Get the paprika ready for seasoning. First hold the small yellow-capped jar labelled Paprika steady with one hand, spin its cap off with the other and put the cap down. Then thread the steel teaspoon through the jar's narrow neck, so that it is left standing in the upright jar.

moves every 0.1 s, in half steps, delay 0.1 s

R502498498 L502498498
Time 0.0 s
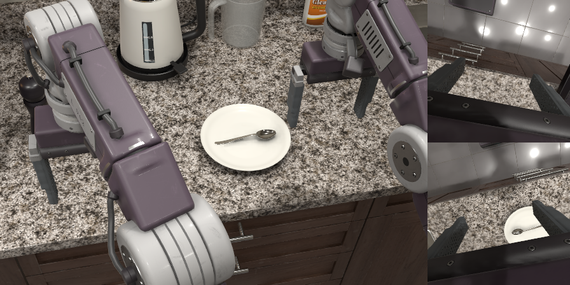C548 R550674420500600500402500481110e572637369 L460660371500600500402500481110e490616320

R502500498 L502500498
Re504482491 Le502494498
Re507468484 Le503486495
Re509460482 Le505478493
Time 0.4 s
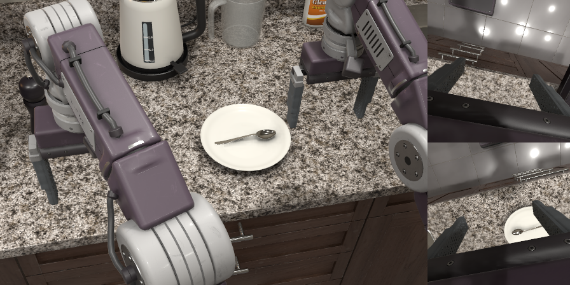C548 R550675420500600500402500481110e572636368 L460660371500600500402500481110e490615319

Re507456482 Le504474491
Re507452482 Le506468491
Re507450484 Le506464491
R502500498e507448484 L502500498e506460491
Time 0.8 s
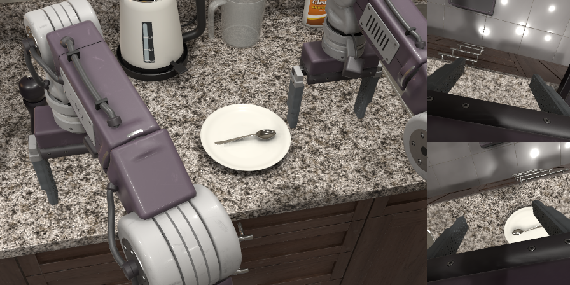C548 R550674420500600500402500481110e573627365 L460660371500600500402500481110e491610318

Re506448487 Le504458491
Re504450491 Le505456493
Re503452493 Le503456495
Re503452493 Le503456495
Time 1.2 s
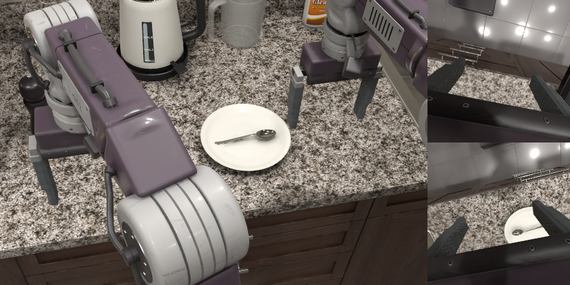C548 R550675420500600500402500481110e574616362 L460661371500600500402500481110e492601316

Re501454496 Le502456498
Re502456498 Le502456498
Re500456500 Le500458500
R502496498e500462500 L502496498e500460500
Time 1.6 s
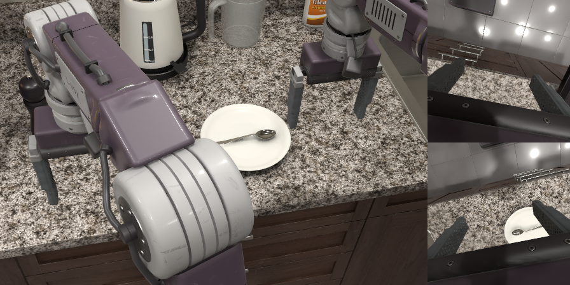C548 R550675420500600500402500481110e575607362 L460661371500600500402500481110e492592316

Re500468500 Le500466500
Re500474500 Le500472500
Re500478500 Le500478500
hold
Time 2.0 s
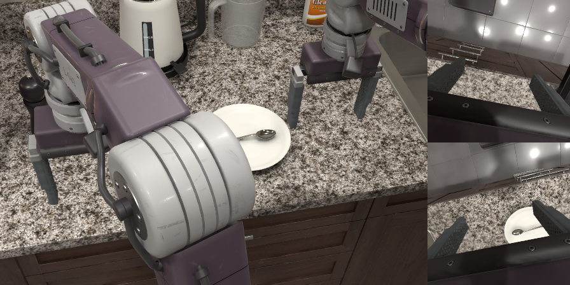C548 R550675420500600500402500481110e575600362 L460661371500600500402500481110e492585316

R502496498e500490500 L502496498e500490500
hold
hold
hold
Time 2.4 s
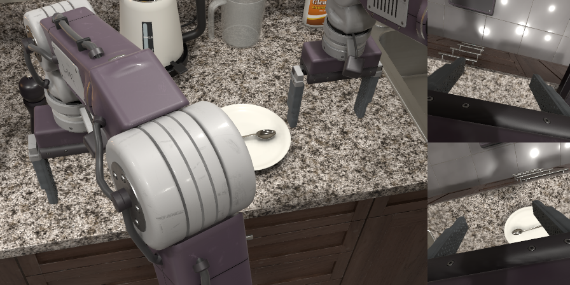C548 R550674420500600500402500481110e574597362 L460660371500600500402500481110e492582316

hold
R500500498500508500500 L511504506501496494500
R498502498500516500497 L523512516504490487500
R496504499500524500500 L537524532504482479500
R496506499500532500494 L549532546506476468495
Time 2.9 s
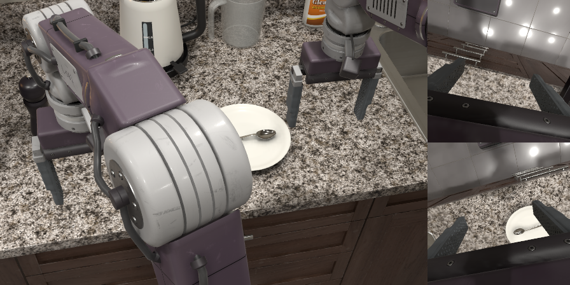C548 R550675420500600500401500487110e574598362 L462662373505600501403505478110e491583318

R493508497500542500500 L558536560507468460500
R491512498500552500496 L564536569508460454500
R489512496502558500500 L563532576507456452500
R489512496502562500496 L556526579505456450496
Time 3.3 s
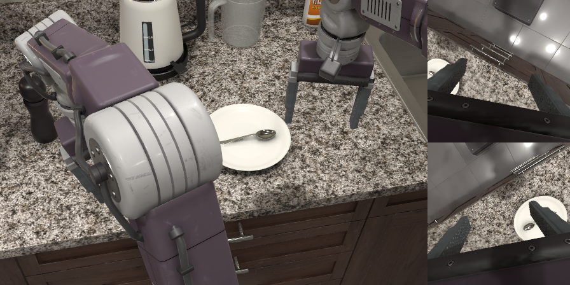C548 R548677420500600500401500517100e573598363 L474669385530595508415531458105e485586327

R489512496500562502500 L547522579503454451500
R489514496500562502497 L540520580503452453500
R489514496500562500500 L529518580501452453500
R491512496500562500496 L519516580499452453496
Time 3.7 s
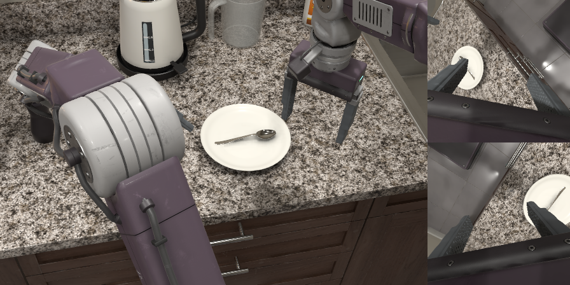C548 R545680420500600500419500559093e572599363 L484675401556580523448555435101e478594337

R491512496500562500500 L507514578498452456500
R489514496500562500496 L498516576498450456500
R489514496500562500500 L487518574496450456500
R491512496502562502497 L479520571494450456496
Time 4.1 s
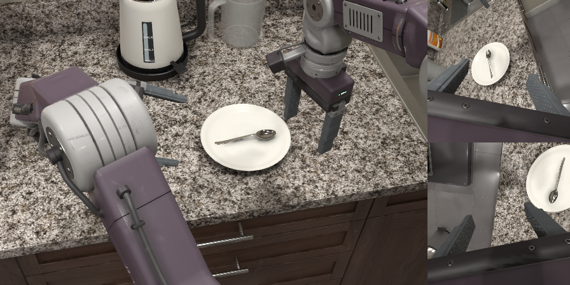C548 R543683420501600500453500588085e570601364 L487679418568560543493563423097e471603345

R491512496502562502500 L470524569494450456500
R491514494500562500496 L461528564494448456500
R489514494500562500500 L452534558492448457500
R491514496500562500496 L445540551492448457496
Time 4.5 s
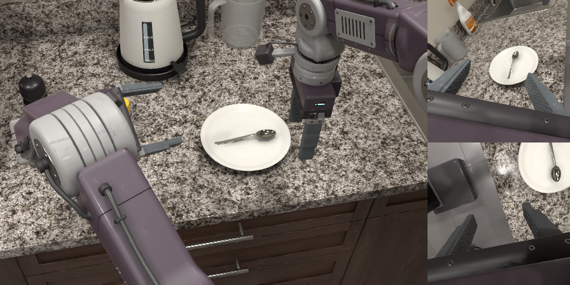C548 R540687419500600500497500600078e569601364 L481684433565541564540553425093e465614351

R491514496500562500500 L438546546492448459500
R491512494500560500500 L430554540490448459500
R493510493500554500500 L427564534490450459500
R495510495500546502497 L426572528491450461496
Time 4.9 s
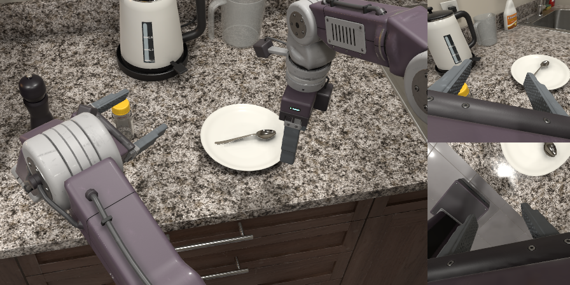C548 R538690418501600500541500591074e567603365 L468694443549529582577529443089e459626354

R497508496500534502500 L433578523491454465500
R499504496500524500500 L446578518493462473500
R500502498500516500500 L468566516497474482500
R500502498500512500500 L490550514499486492500
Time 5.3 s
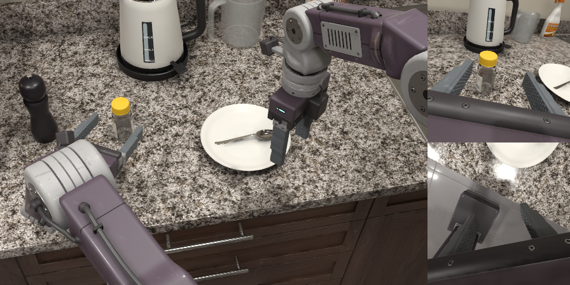C548 R536692418500600500564500577071e566603365 L454711449529525593595504469085e457641357

R502500498500508500500 L500526508
hold
hold
L504498497
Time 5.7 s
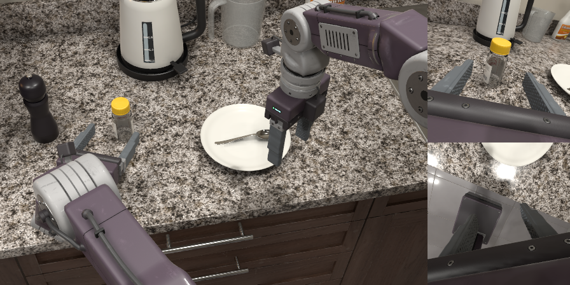C548 R536692418500600500569500572071e566604365 L452718451524524594597500475085e457648359

hold
hold
R504498497 L504496499
R506498497
hold
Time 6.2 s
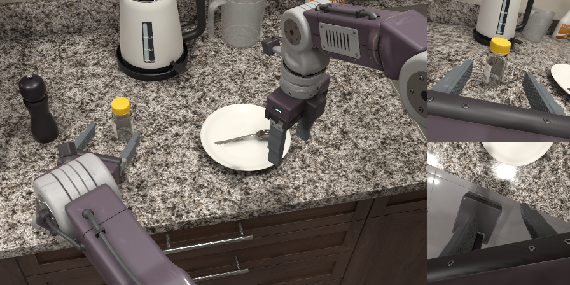C548 R536692418500600500569500573071e566604365 L452718451524524594597500475085e457648359

L504496497
hold
hold
L504504520500500500495
L506510544500500500483
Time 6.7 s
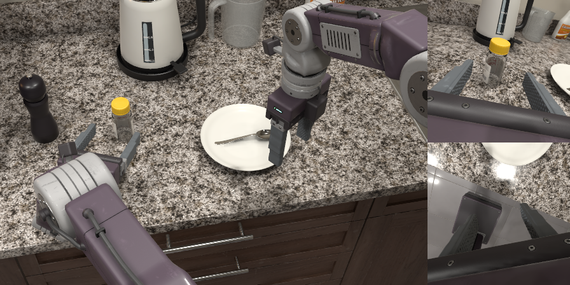C548 R536692418500600500569500573071e566603365 L453717452524524594597500475085e457647359

L511516561
L513518567500498500494
L513514557
L511506539
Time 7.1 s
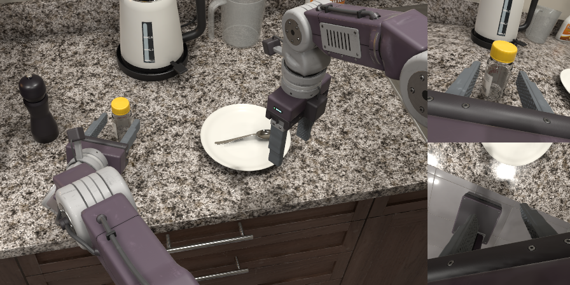C548 R536692418500600500569500573071e566603365 L455721465524524594597499475062e462658362

L507502517
hold
hold
R502498498 L502496500500500500468
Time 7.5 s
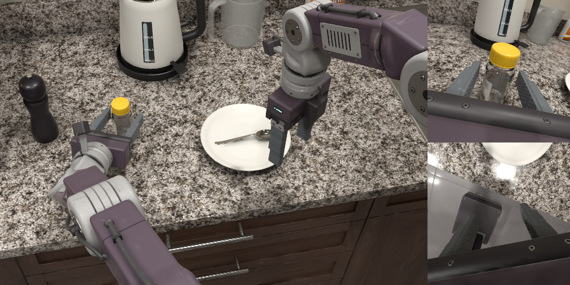C548 R536692418500600500569500573071e566603365 L456722468524524594597500476062e464663362

hold
hold
hold
hold
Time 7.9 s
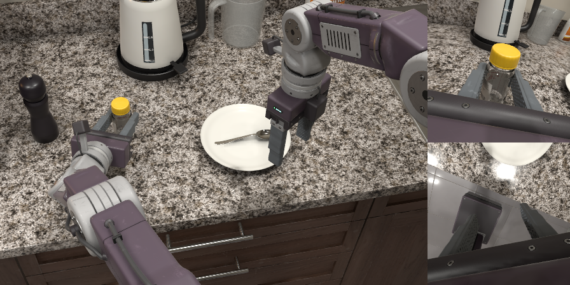C548 R536692418500600500569500573071e566603365 L456722469524524594597499476042e464664362

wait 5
L501498496
hold
hold
hold
R496498501 L505476495
R488500502500498500500 L512456490500502502500
R484500501500496500500 L534442477500506502500
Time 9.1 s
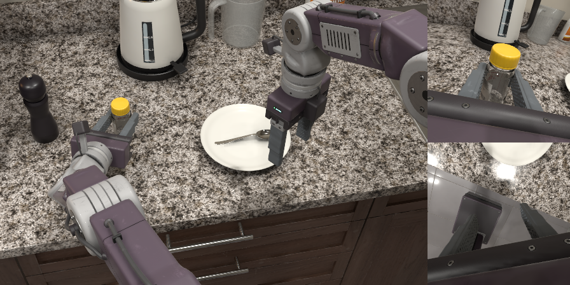C548 R536692418500600500569500573071e566604365 L456721468524524594597499476042e464662363

R480498502502494502500 L560444462500512500500
R476500502502494502500 L582462448502518500500
R470500504500494500500 L594482438502522500500
R466502504500494500500 L600494434500522500500
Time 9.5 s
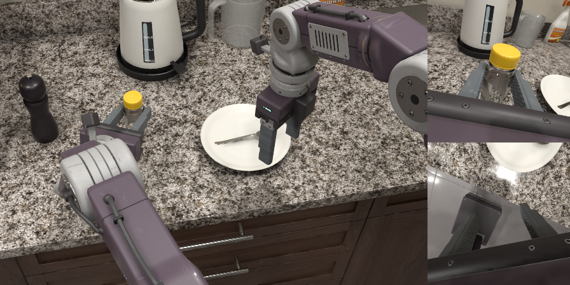C548 R531692419500600500566500575071e563606366 L466711461530525592595500469042e465644364

R462504505500494502500 L600496434500522500500
R460506503500492502500 L600496434500524500500
R460508502500492502500 L602496434502524498500
R464512501500494500500 L601496432502524498500
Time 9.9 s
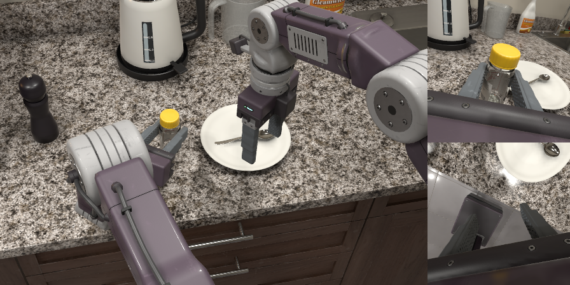C548 R523693420500600500562500578071e558613368 L486711447543525587590500456042e469636364

R467514500500494500500 L601498432500522500500
R472516501502494502500 L600504434500522500500
R478518502 L590516438500520500500
R486518503500498502500 L566534453502516500500
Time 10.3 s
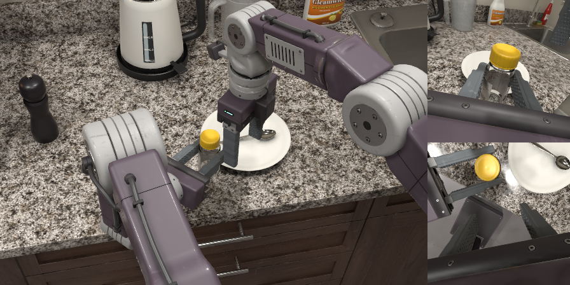C548 R515696421500600500559500581071e553620370 L506711433555525580582500443042e474632365

R491516504 L543548471502510500500
R495514505 L522544486
R496512503 L509532492
R500506500 L503514495
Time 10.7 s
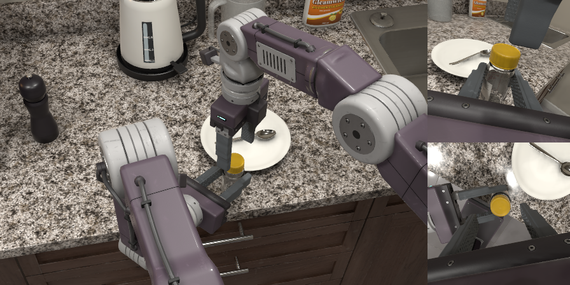C548 R513700422500600500558500582071e552625372 L515720426561524575578500437042e476640368

hold
hold
hold
hold
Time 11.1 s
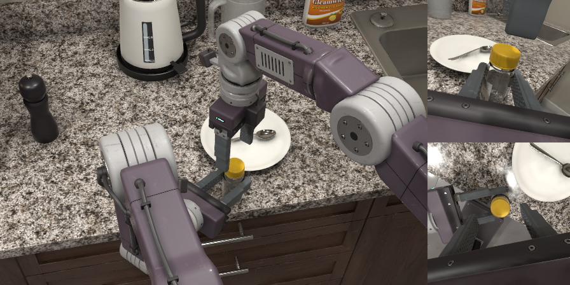C548 R512701422500600500558500582071e551626372 L516722426561524575578500437042e476642368

hold
L502498500
hold
L502498500
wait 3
R504514499500500500493
R504528499500500500486
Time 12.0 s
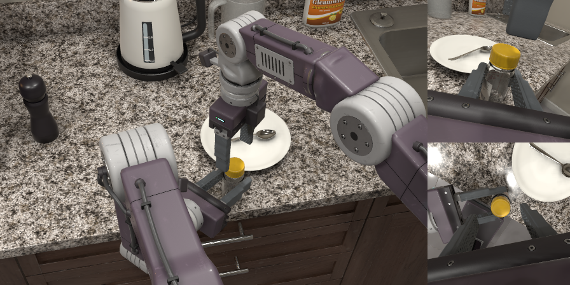C548 R512701422500600500558500582071e551626372 L515722426561524575578500437042e476642368

R504540499
R504540501500500500497
R504534501
R502522500
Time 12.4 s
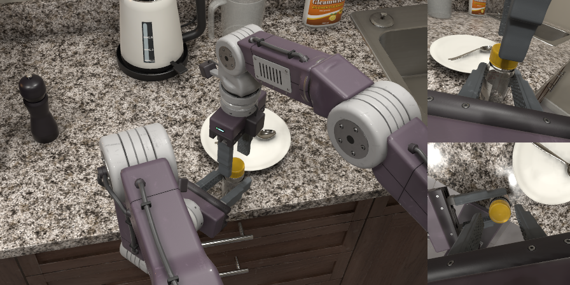C548 R513709423500600500558500582054e551629373 L515722426561524575578500437042e476642368

R502512498
hold
hold
R504496497502500500473
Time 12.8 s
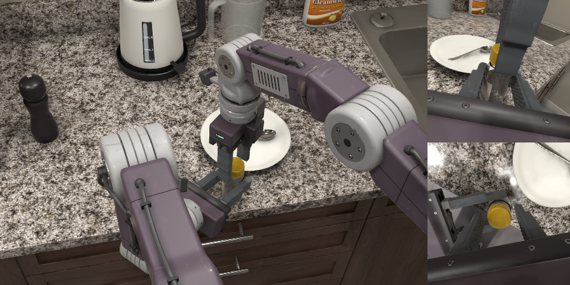C548 R513712423500600500558500582054e551631374 L515722426561524575578500437042e476642368

hold
R502498498
hold
hold
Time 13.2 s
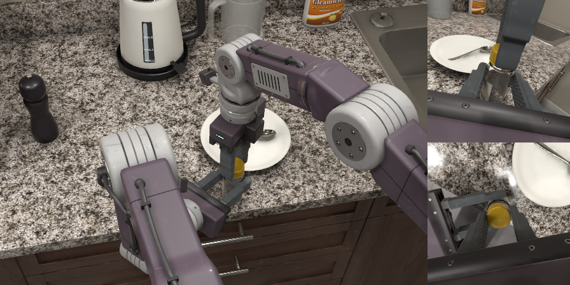C548 R513712423500600500558499582038e551630373 L515722426561524575578500437042e476642368

hold
R502498498500480500500
R502498498500454500500
R504498497500420500500
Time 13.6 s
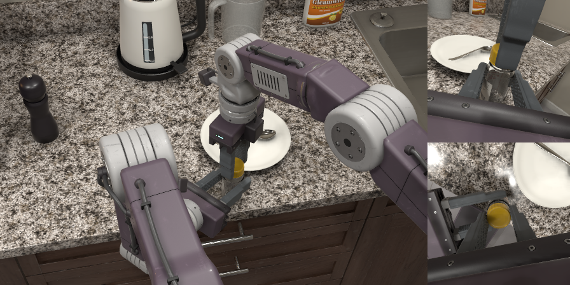C548 R513712423500600500555499584038e551631373 L515722426560524576578500438042e476642368

R504498497500396500500 L504498497500506500500
R504498497498386500500
R502498498498384500500
R502498498500386502500
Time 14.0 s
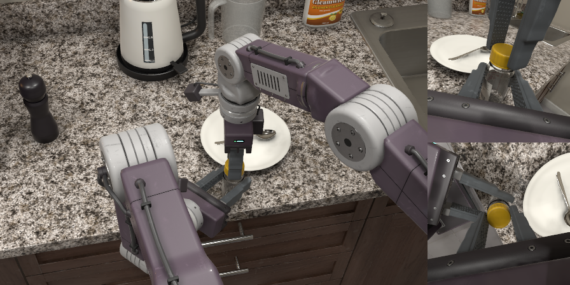C548 R513712423501600500490500600038e551631373 L515722426561524575578500437042e476642368

R502498498500386502500
R502498498498386500500
R502498498498386500500
R502498498498388502500
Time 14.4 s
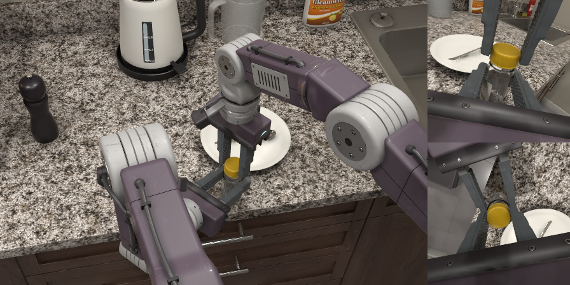C548 R513712423500600500420500560038e551630373 L515722426561525575578500437042e476642368

R502498498498388502500 L504498497
R502498498500386500500
R502498498500386500500
R502498498498386500500
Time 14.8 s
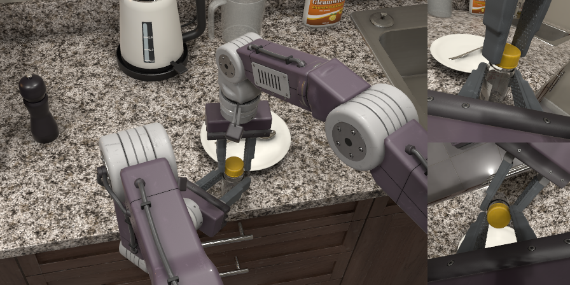C548 R513712423500600500402500482038e551630373 L515722426561525575578499437042e476642368

R502498498498386500500
R502498498498386500500
R502498498498388500500
R502498498500388500500
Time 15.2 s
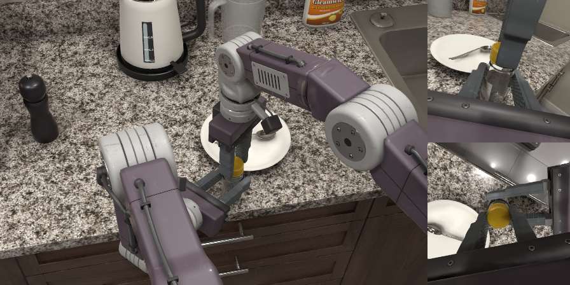C548 R513711423500600500448500415038e551631373 L515722426561524575578499437042e476642368

R503498495500386500500
R501498496500386500500
R502496498498386500500
R502496498498386500500
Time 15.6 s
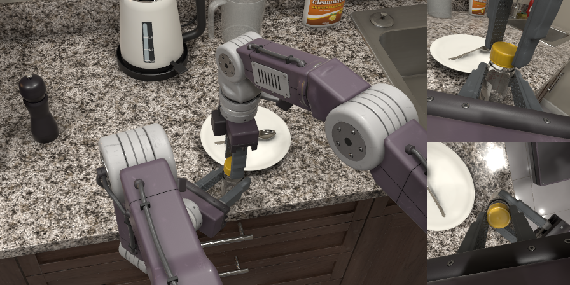C548 R513711423500600500527500404038e551630373 L515722426561524575578499437042e476642368

R502494498500386500500
R501494496500388500500
R501492496500390500500
R502494498500408502500
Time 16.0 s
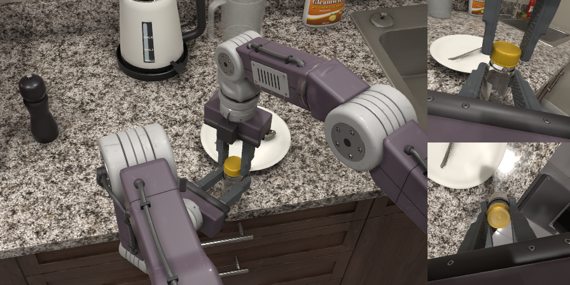C548 R513711423501600500589499455038e551631373 L515722426561524575578500437042e476642368

R504496499500430502500
R504498497500462500500
R504500497500486500500
hold
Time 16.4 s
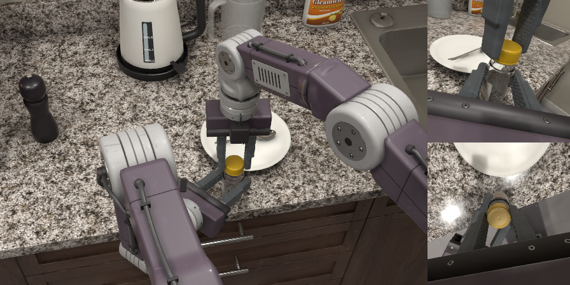C548 R513710423500600500600500505038e551630373 L515722426561524575577500437042e476642368

hold
R504476499500502500500
R509456502500508500500
R531458513500532500500
